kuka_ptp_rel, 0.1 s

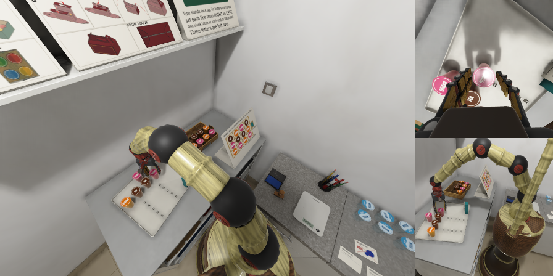R joints -34 33 30 73 0 44 51, 579 375 898, 0 0 -100, -30 -96 0, 65. Torso joints 263. Base. Camera 53 173 1751, 62 -21 -75, -32 -95 1

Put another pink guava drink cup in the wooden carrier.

PTP_REL {A1 0.01, A2 0.12, A3 -0.04, A4 -0.09, A5 -0.01, A6 0.13, A7 0.01}
GRIP(43.3)
